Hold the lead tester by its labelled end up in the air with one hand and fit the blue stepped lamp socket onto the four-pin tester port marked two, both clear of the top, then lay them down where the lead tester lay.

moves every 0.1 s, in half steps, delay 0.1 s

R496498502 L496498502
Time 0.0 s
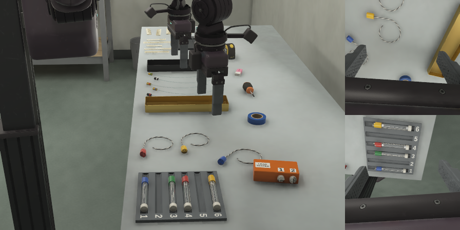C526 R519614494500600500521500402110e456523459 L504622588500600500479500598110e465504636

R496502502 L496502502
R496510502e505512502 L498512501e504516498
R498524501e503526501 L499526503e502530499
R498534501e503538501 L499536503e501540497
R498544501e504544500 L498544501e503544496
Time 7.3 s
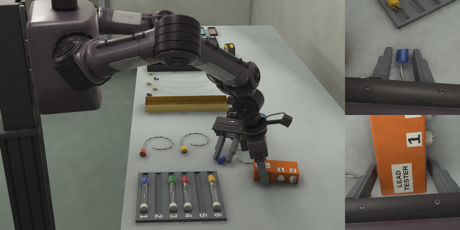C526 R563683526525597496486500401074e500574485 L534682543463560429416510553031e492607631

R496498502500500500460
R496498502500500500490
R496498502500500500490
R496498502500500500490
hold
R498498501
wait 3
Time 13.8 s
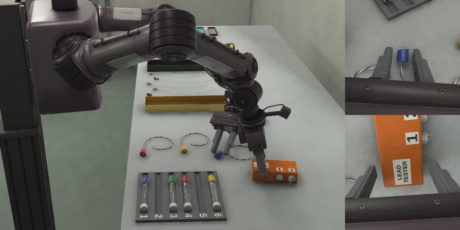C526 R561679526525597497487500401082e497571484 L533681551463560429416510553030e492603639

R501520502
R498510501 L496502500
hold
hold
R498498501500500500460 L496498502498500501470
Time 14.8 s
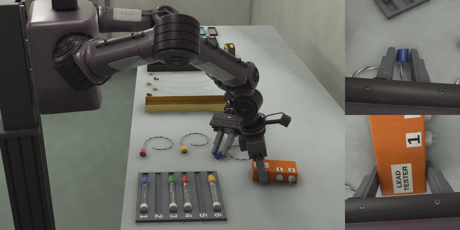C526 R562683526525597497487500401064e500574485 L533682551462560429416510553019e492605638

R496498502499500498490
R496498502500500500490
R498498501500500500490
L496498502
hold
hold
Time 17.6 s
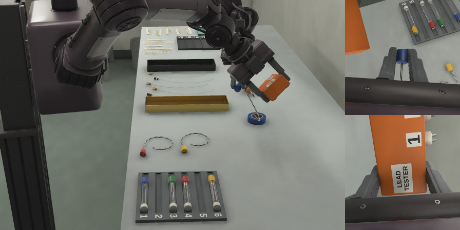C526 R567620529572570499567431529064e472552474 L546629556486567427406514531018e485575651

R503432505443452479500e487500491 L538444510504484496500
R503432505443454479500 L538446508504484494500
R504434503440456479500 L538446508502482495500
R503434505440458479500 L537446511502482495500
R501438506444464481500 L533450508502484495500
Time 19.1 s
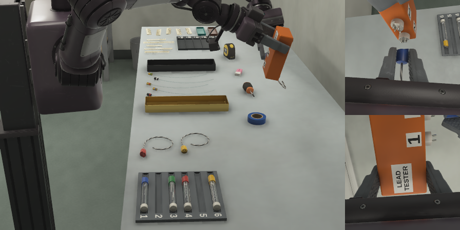C526 R569591531590544502505487599064e462549472 L564606550509569429402520506018e483566637

hold
L496498502
hold
hold
hold
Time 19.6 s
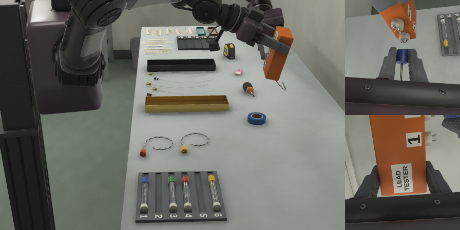C526 R569591531590544502505487599064e462549472 L564606550509569429402519506018e483566637

hold
hold
hold
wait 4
L496498500
L496498496499502503500
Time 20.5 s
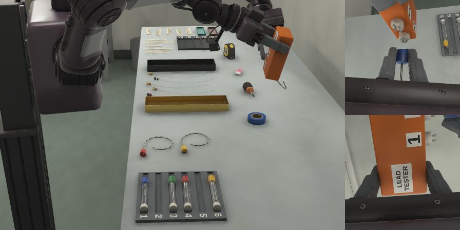C526 R569591531590544502505487599064e462549472 L564606550509569429402519506018e483566637

L495498494
L494500492
L495500494
L496498496498502501500
L496498496499502503500
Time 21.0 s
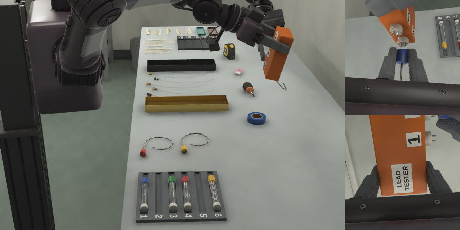C526 R569592531590544501505487599064e462549472 L564607548508569428402518507018e484567635

L495500494
R496496506502498499500 L494500492
R497496508504498500500 L494500492
L493498495499500498500
R496494509505500497500 L493498495498502496500
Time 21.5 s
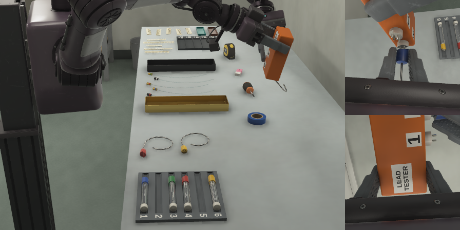C526 R569592531590544502505487599064e462550472 L563607546506569428402517508018e484567633

L493498495498502496500
L493500495498502496500
hold
hold
R498494510 L491500491
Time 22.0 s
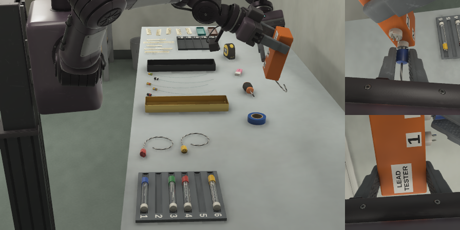C526 R569591531590544501505487599064e462549472 L563607546508569428402519508018e484567634

R496494511506498499500 L492500488
R497492513508498498500 L491500487
L490500485497502499500
R496492515511500499500 L488502486496502502500
L489502487497502504500
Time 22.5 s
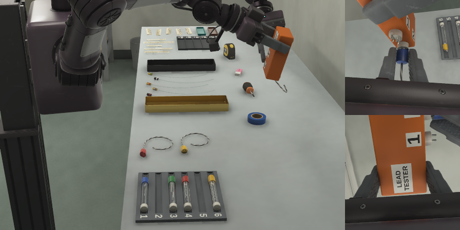C526 R569591531590544501505488599064e462549472 L563607545508569428402519507018e484567634

R497492517 L489500487
R496492515510498497500
R497494513510498497500 L489500487
L489500487497502499500
hold
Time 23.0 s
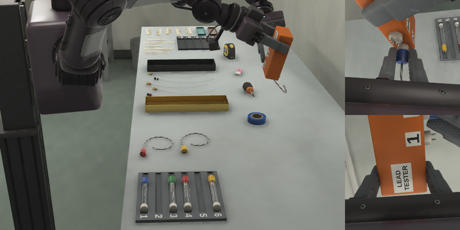C526 R569591532590544501505486599064e462549472 L563607545508569428402518507018e484567633

R498492514510498497500 L490500489497504499500
hold
hold
R496494511508498498500 L490502489
R496496509505498497500 L492500493
R496496506504498498500 L493500495500502500500
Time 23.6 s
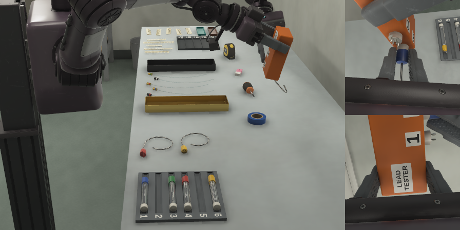C526 R569591531590544502505486599064e462549472 L563607545508569428402518507018e484567634

R497498504502500499500 L496498497
R498498501500500500500 L498498501
R498500501 L497498504500500500500
R496500500498500501500 L498498505
R495500498 L498496505
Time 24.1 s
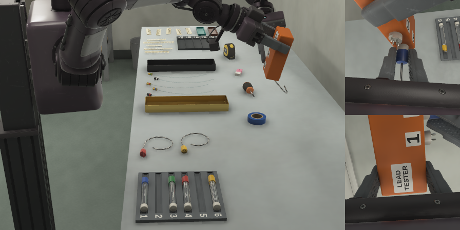C526 R569591531590544502505486599064e462549472 L563607545507569428402518507018e484568633

hold
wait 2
R496498502 L497496504500498500512
R497496504500498500500 L495496503499500498522
R496496504 L495496503
hold
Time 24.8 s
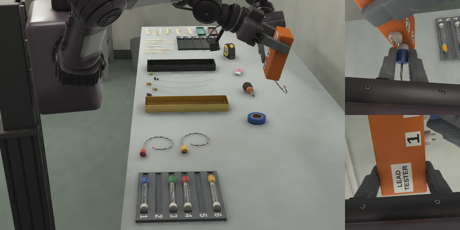C526 R569591531590544502504486599064e462550472 L563607545508569428402519507023e484568633

hold
hold
L496492509
R496498502502502499500 L494484519
R496506502510506502500 L493472535
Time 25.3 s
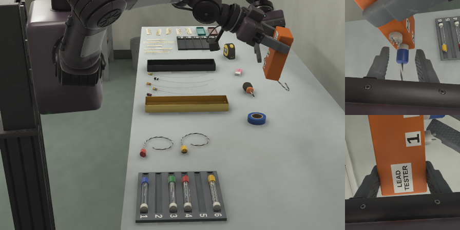C526 R569591531590544502504486599064e461550471 L563606546508569428402519508040e484567633

R494518501519510506500 L493462548
R493534499535520512500 L493458553
R494548496548530516500 L493460548
R494556496556536519500 L494470537
R494560496559540520500 L495482525
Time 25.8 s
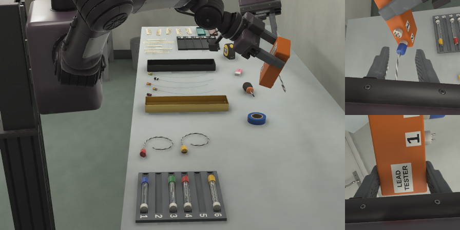C526 R569601531585553501525458587064e465551471 L562596558508569428402519507040e481562641

R493560495557542521500 L495492512
R492558497557544521500
R490558498555546520500 L496498502
R489558496552548519500
R492558497550550520500
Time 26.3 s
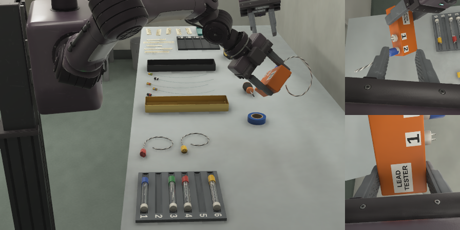C526 R567618529573568500563432536064e472556471 L562595560508569428402519508040e480561642

R492558497547552519500
R490560498546554520500
R491558496545556518500
R491558496543558519500
R489556496540560518500
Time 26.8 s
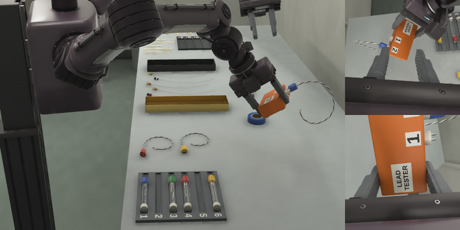C526 R566635528559581499577444469064e479560472 L562595560508569428402519508040e480561642

R490556498538562517500
R490556498536562518500
R490558498534564519500e534530510
R491558496531564518500
R491558496529566517500
